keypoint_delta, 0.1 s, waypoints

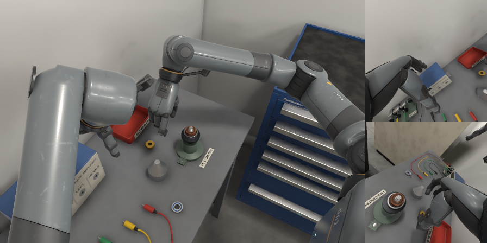R -37 659 539, -2 100 0, -41 0 -91, 36, tips 17 8 117, 27 78 111, 6 44 75, -13 41 66. L -180 484 355, 0 100 0, 85 0 -53, 96, tips 17 13 122, 29 -106 123, 6 -107 125, -18 -107 121. Base. Camera 1633, 1 77 64, 100 -1 0

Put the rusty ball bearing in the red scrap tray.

R556501496497500489507501513t501510492i500494497m500500501r500500499 L501500501500499500500499500 B500500500
